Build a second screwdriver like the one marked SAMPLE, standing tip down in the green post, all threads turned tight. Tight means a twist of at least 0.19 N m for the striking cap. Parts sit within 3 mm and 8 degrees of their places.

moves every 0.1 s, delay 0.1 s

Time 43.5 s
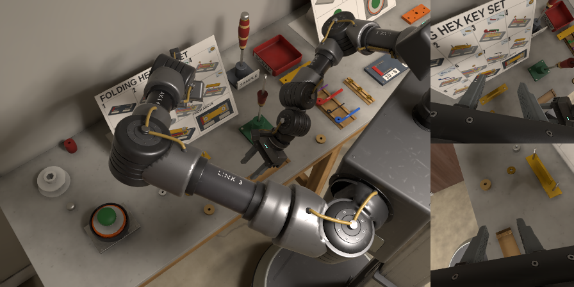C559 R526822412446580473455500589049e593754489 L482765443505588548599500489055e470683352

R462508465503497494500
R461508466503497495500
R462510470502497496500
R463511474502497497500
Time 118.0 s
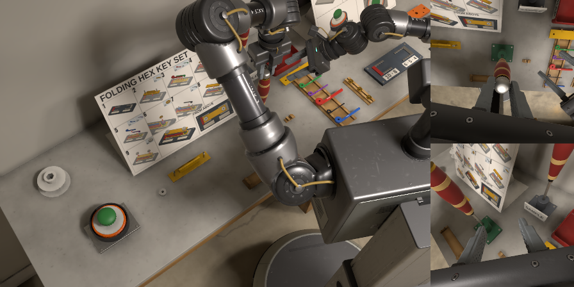C559 R559790486424565499499500600055e674747486 L539768464500600500593500536026e499675421

L500501501500558500500
L500501500500559500500
L501501500500559500500e504496498
L501501500500559500500e501499500
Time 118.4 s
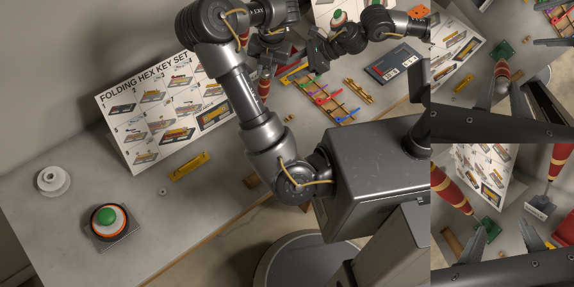C559 R559790486424565499499500600055e674747486 L539768464500600500591500458026e498676422

L501501500500559500500e498503502
L500501500500558500500
L500501500500558500500
L500501500500558500500
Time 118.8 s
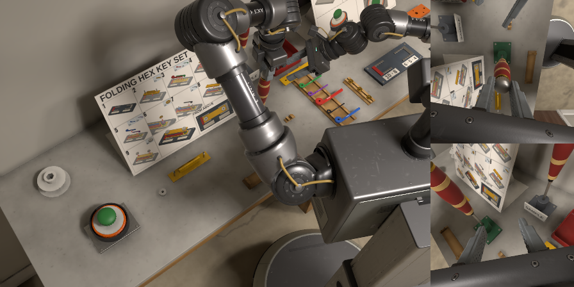C559 R559790486424565499499500600055e674747486 L540768464500600500532500405026e498676422

L501501500500559500500
L500501500500559500500e499502501
L500501499500558500500
L500501500500558500500
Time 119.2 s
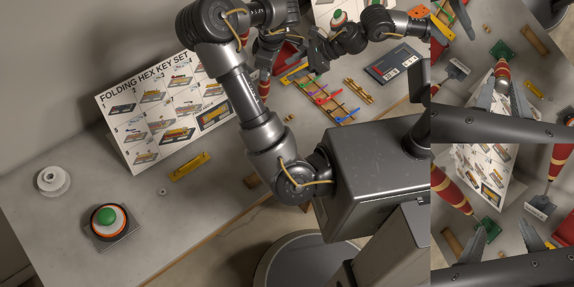C559 R559790486424565499499500600055e674747486 L540768464500600500453500412026e498675422

L500501500500555500500
L500501500500537500500
hold
hold
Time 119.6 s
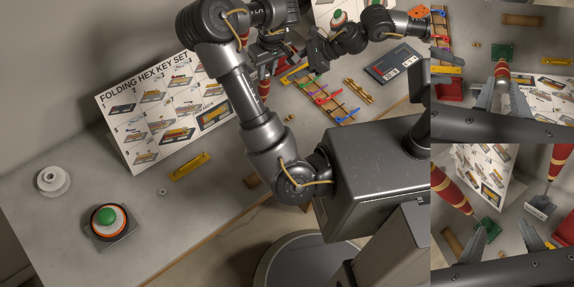C559 R559790486424565499499500600055e674747486 L539768464500600500410500455026e498675421

hold
L500501500500500500510
hold
hold
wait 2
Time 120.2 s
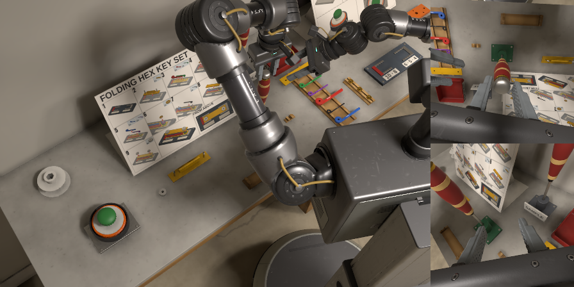C559 R559790486424565499499500600055e674747486 L539769464500600500410500456036e498675421

hold
L500500500500487500500
L500500500500466500500
L500500500500449500500e498503501
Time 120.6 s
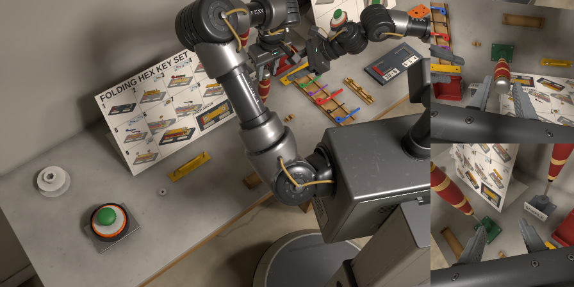C559 R559790486424565499499500600055e674747486 L539769464500600500416500446036e498675422

L500499500500442500500
L500499500500440500500
L501499500500440500500
L500500500501441500500e498503502
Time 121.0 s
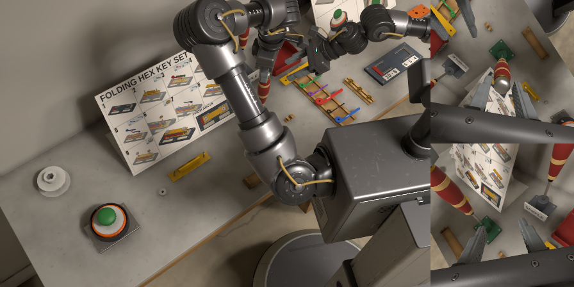C559 R559790486424565499499500600055e674747486 L539768464500600500480500402036e497677422

L500500500500441500500
L500500499500441500500
L501500499500441500500
L500500500500441500500e499503501
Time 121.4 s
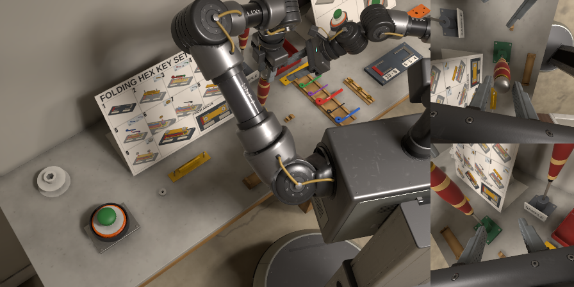C559 R559790486424565499499500600055e674747486 L539768464500600500558500418036e496679423

L500500500500441500500
L500499500500441500500
L500499500500441500500
L500500500500441500500e498503502
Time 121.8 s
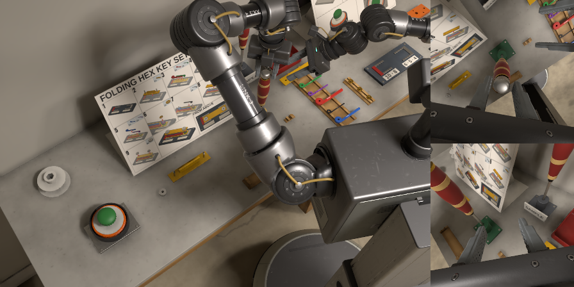C559 R559790486424565499499500600055e674747486 L540768464500600500599500486036e495681424

L500500500500441500500
L500500500500441500500
L500500500500441500500e498504502
L500500500500441500500
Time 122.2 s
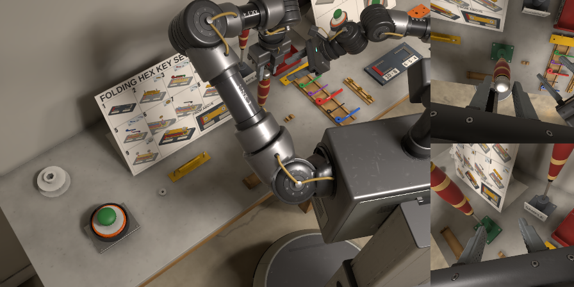C559 R559790486424565499499500600055e674747486 L539768464500600500578500563036e493682425

L500500500500441500500
L500500500500441500500e499502501
L500499500500441500500e504493497
L500499499500440500500
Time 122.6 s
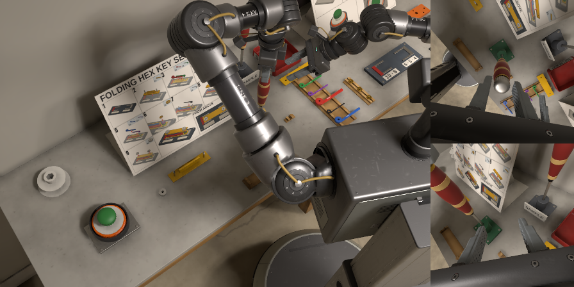C559 R559790486424565499499500600055e674747486 L539768464500600500507500600036e493684425

L501499499500441500500e501498499
L500500500500441500500
L500500501500441500500
L500500500500440500500e498504502
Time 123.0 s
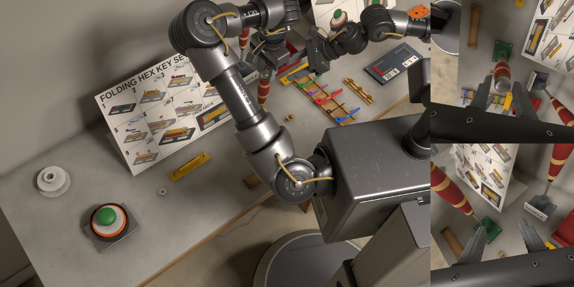C559 R559790486424565499499500600055e674747486 L539768464500600500432500573036e493683425

L500500500500441500500
L500500499500450500500e500500500
L500500500500467500500e502494497
L500499500500483500500
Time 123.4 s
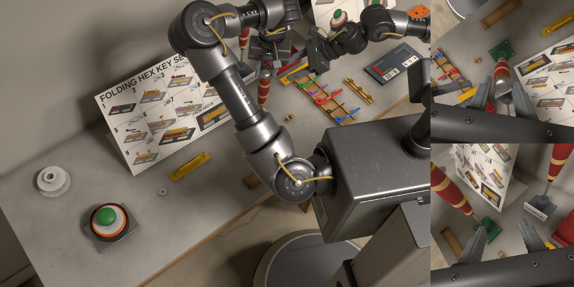C559 R559790486424565499499500600055e674747486 L539768464500600500400500508036e493684426

L500499500500493500500
hold
hold
L500500500500500500464
hold
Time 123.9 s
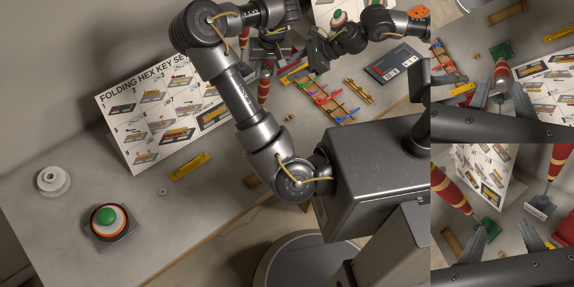C559 R559790486424565499499500600055e674747486 L539768464500600500400500498036e494683425

hold
hold
hold
hold
L500500499500512500500e501497497
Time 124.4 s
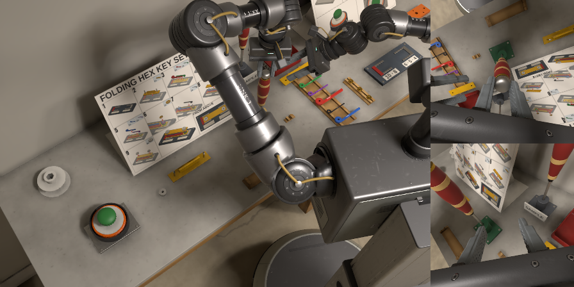C559 R559790486424565499499500600055e674747486 L539768464500600500400500498026e494683425

L500501499500533500500
L500501499500550500500e502495497
L500502500500555500500
L500502500500556500500
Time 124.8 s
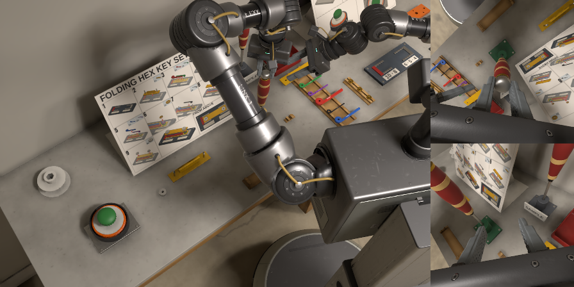C559 R559790486424565499499500600055e674747486 L539768464500600500406500535026e494681424

L500503500499556500500e503497499
L500503500499557500500
L500503500500557500500
L500503500500556500500e502496499
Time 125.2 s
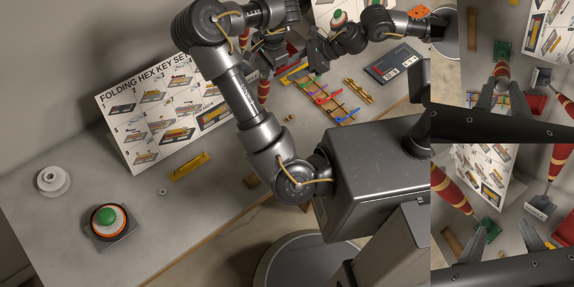C559 R559790486424565499499500600055e674747486 L539768464500600500458500591026e495680424

L499503500500556500500
L500503500500556500500
L500503500500556501500e504497499
L499503500500557501500
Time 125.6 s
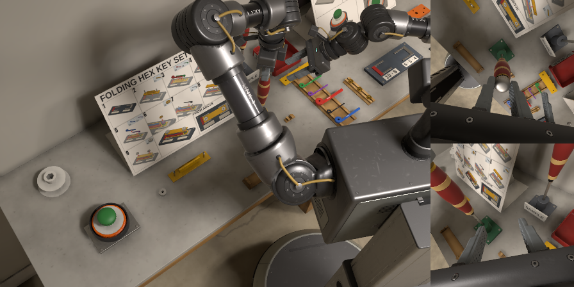C559 R559790486424565499499500600055e674747486 L540768464500600501534499594026e496678423

L499503500500557500500e504496499
L500503500499556500500
L500503501499556500500
L500503501499557500500e505497499
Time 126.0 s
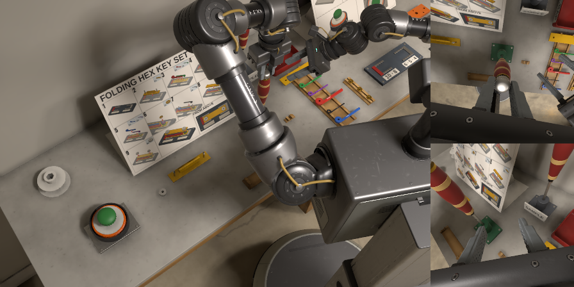C559 R559789486424565499499500600055e674747486 L540768464500600501590500543026e497676422

L500503501500557500500
L500503500500556500500e499502501
L500503500500556500500
L500503501500556500500
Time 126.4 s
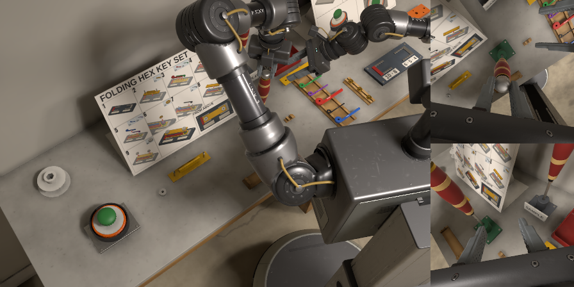C559 R559789486424565499499500600055e674747486 L539768464500600500594500466026e498675421

L500503501500556500500
L500503501500556500500
L500503500500556500500
L500503500500556500500e496506503
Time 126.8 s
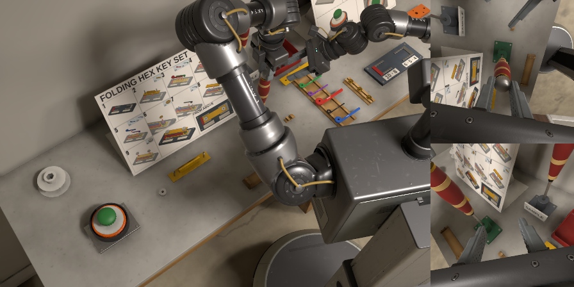C559 R559790486424565499499500600055e674747486 L539768464500600500543500410026e499675421

L500503500500556500500
L500503501500557500500
L500503500500557500500
L501503500500556500500
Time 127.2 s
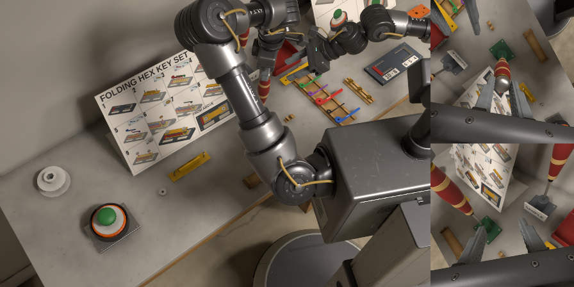C559 R559790486424565499499500600055e674747486 L539768464500600500467500406026e498676422

L500503500500556500500e504495499
L500503500500545500500
L500503500500525500500
hold
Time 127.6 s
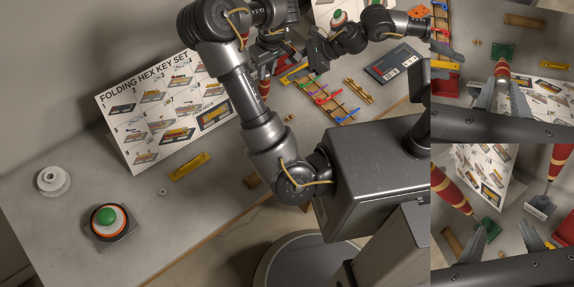C559 R559789486424565499499500600055e674747486 L539768464500600500413500452026e499674421

hold
hold
L500503500500499500510
hold
hold
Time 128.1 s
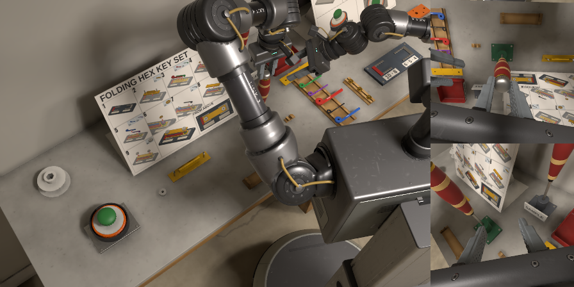C559 R559790486424565499499500600055e674747486 L539768464500600500409500458026e499674421

hold
L500500500500487500500
L500499500500466500500
L500499500500449500500
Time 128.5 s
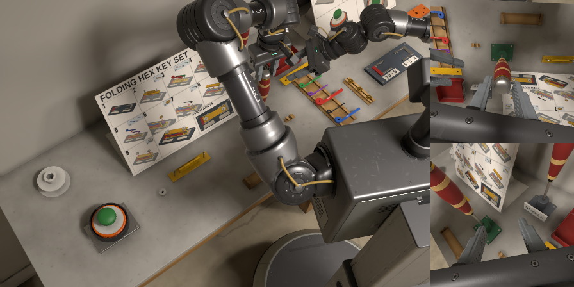C559 R559790486424565499499500600055e674747486 L539769464500600500412500453036e499674422

L500500500500442500500e497504501
L500500500500440500500
L501500500501441500500
L501499499501441500500e496504501
